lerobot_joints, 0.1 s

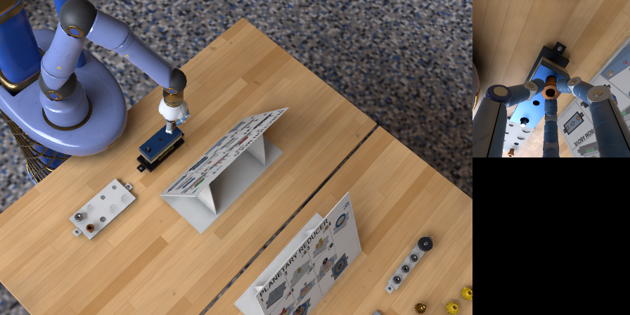R joints -36 13 -1 125 0 42 35, 345 204 129, -1 -1 -100, 100 0 -1, 19, tips 0 -18 146, 15 8 146, -16 8 146. Torso joints 579. Base. Camera 972 -423 1734, -22 38 -90, 73 67 11
{"j1.pos": -36.4, "j2.pos": 13.0, "j3.pos": -1.0, "j4.pos": 125.5, "j5.pos": 0.1, "j6.pos": 42.0, "j7.pos": 35.4, "grip.pos": 14, "thumb_x.pos": 0.0, "thumb_y.pos": -18.3, "thumb_z.pos": 146.2, "index_x.pos": 14.9, "index_y.pos": 7.9, "index_z.pos": 146.4, "middle_x.pos": -15.7, "middle_y.pos": 8.5, "middle_z.pos": 145.9, "t1.pos": 578.6, "forward.pos": 0.0, "left.pos": 0.0, "turn_left.pos": 0.0}

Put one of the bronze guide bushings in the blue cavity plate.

{"j1.pos": -36.4, "j2.pos": 13.6, "j3.pos": -0.9, "j4.pos": 125.8, "j5.pos": 0.1, "j6.pos": 41.1, "j7.pos": 35.4, "grip.pos": 3, "thumb_x.pos": 0.0, "thumb_y.pos": -7.3, "thumb_z.pos": 141.1, "index_x.pos": 2.4, "index_y.pos": -0.3, "index_z.pos": 139.4, "middle_x.pos": -2.4, "middle_y.pos": 0.7, "middle_z.pos": 138.3, "t1.pos": 578.6, "forward.pos": 0.0, "left.pos": 0.0, "turn_left.pos": 0.0}
